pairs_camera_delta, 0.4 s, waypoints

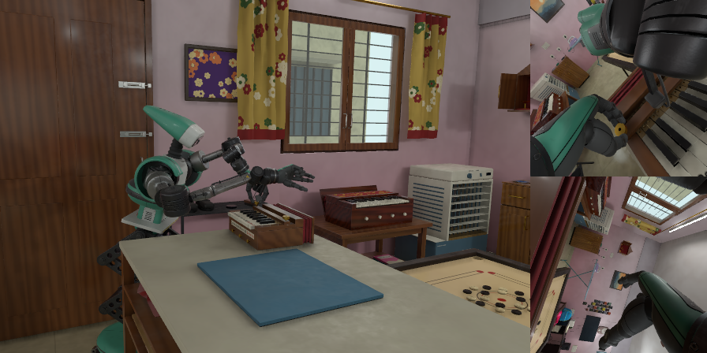R 173 30 1701, 94 29 -20, 30 -35 89, 96, tips 15 -12 123, 24 105 124, 6 106 125, -10 40 66, -22 39 60. L -35 102 1785, -1 99 13, -99 1 -15, 17, tips 14 -31 124, 24 -62 125, 6 -64 125, -11 -43 56, -22 -42 51. Base. Camera 466, 2 -99 -13

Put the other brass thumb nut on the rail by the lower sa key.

R: position x=+7 y=+8 z=-46 rotation rx=-10.2 ry=+7.7 rz=+23.3 thumb thumb_x=+0 thumb_y=+0 thumb_z=+0 index index_x=+0 index_y=+0 index_z=+0 middle middle_x=-1 middle_y=+0 middle_z=+0 ring ring_x=+0 ring_y=+0 ring_z=+1 little little_x=+0 little_y=+0 little_z=+0 | L: position x=+0 y=+0 z=+0 grip=-14 thumb thumb_x=+1 thumb_y=-11 thumb_z=-3 index index_x=-1 index_y=+4 index_z=-1 middle middle_x=+0 middle_y=+6 middle_z=-2 ring ring_x=+0 ring_y=+0 ring_z=+0 little little_x=+1 little_y=+1 little_z=+1 | base forward=+0 left=+0 turn_left=+0.0
